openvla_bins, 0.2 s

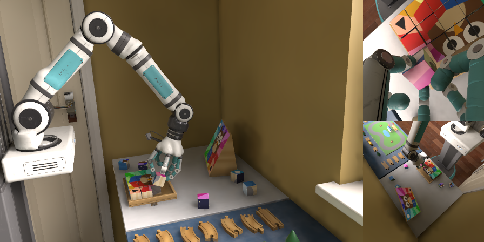R -74 202 1286, -31 94 16, 92 24 32, 36, tips 0 -31 146, 26 -8 108, 13 20 147, -13 20 147, -25 -8 108. Base. Camera 631, -6 -96 -27

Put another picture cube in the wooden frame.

129 142 132 128 128 128 35 128 128 128 128 128 128 128 128 128 128 128 128 128 128 128 128 128 128
